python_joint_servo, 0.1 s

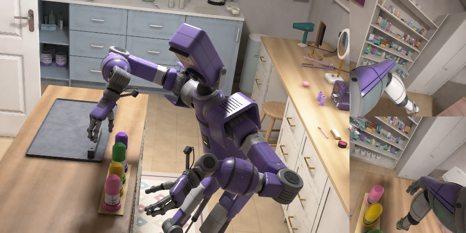R joints 133 39 -90 112 79 -70 51, 503 -41 264, 1 0 -100, 89 45 0, 80, tips 15 -1 124, 24 94 125, 7 95 125, -10 41 66. L joints 3 73 27 131 26 -57 132, 517 381 258, 82 -40 -42, -43 -90 1, 80, tips 15 0 125, 23 -94 126, 7 -94 125, -10 -40 66. Torso joints 441. Base. Camera 1104 1381 1155, -48 -75 -46, -86 49 10
right.servo_j([2.315, 0.688, -1.573, 1.960, 1.378, -1.221, 0.882])
right.gripper.move(0.080)
right.move_thumb(0.015, -0.001, 0.124)
right.move_index(0.024, 0.094, 0.125)
right.move_middle(0.007, 0.095, 0.125)
right.move_ring(-0.010, 0.041, 0.066)
left.servo_j([0.054, 1.269, 0.479, 2.290, 0.457, -0.996, 2.304])
left.gripper.move(0.080)
left.move_thumb(0.015, 0.000, 0.125)
left.move_index(0.023, -0.094, 0.126)
left.move_middle(0.007, -0.094, 0.125)
left.move_ring(-0.010, -0.040, 0.066)
torso.move(0.441)
base.move(0.000, 0.000, 0.000)

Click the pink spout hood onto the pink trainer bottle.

right.servo_j([2.325, 0.719, -1.560, 1.954, 1.411, -1.236, 0.837])
right.move_thumb(0.015, 0.000, 0.124)
right.move_index(0.023, 0.094, 0.125)
right.move_middle(0.006, 0.095, 0.125)
right.move_ring(-0.010, 0.041, 0.065)
left.servo_j([0.054, 1.270, 0.476, 2.289, 0.454, -0.996, 2.306])
left.move_thumb(0.015, 0.001, 0.124)
left.move_index(0.023, -0.094, 0.125)
left.move_middle(0.007, -0.095, 0.125)
